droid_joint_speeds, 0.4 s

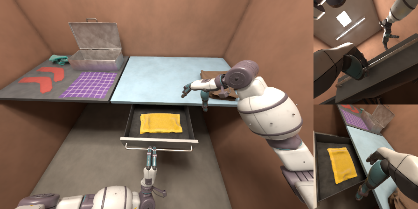R joints 54 43 -20 124 61 -87 0, 622 -186 971, 1 0 -100, 70 71 1, 119, tips 21 -14 152, 30 130 154, 5 130 155. L joints 35 34 -87 102 -116 -98 111, 409 35 764, 100 0 0, 0 1 -100, 11, tips 21 -44 153, 30 -75 155, 6 -75 155. Torso joints 452. Base. Head 3 49. Camera 208 4 1406, 66 3 -75, 5 -100 0

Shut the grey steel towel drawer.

[0.00, 0.00, 0.00, 0.00, 0.00, 0.00, 0.00, 0.00, 0.000, 0.000, 0.000, 0.000, 0.000, 0.000, 0.000, 0.000, 0.000, 0.00, 0.00, 0.00, 0.00, 0.00, 0.00, 0.00, 1.00, 0.005, -0.047, -0.019, -0.001, 0.037, -0.014, 0.000, 0.017, -0.006, 0.000, 0.000, 0.000, 0.000, 0.00, 0.00]
